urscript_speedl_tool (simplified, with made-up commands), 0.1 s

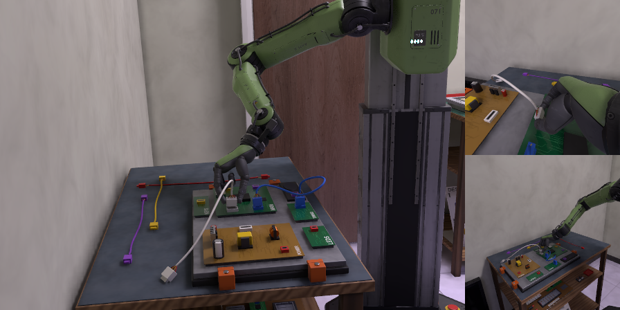R -25 426 1137, 1 84 -55, -100 -3 -7, 10, tips 15 30 124, 16 65 125, 7 45 62, -11 43 56. Base. Camera 1271, -1 27 96, 100 5 0

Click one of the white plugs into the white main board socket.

speedl(in_tool([0.011, 0.004, 0.013, 0.00, 0.00, 0.00]), a=5)
rq_move(255)
set_thumb([0.000, 0.000, 0.000])
set_index([0.000, 0.000, 0.000])
set_middle([0.000, 0.000, 0.000])
set_ring([0.000, 0.000, 0.000])
set_base([0.000, 0.000, 0.00])
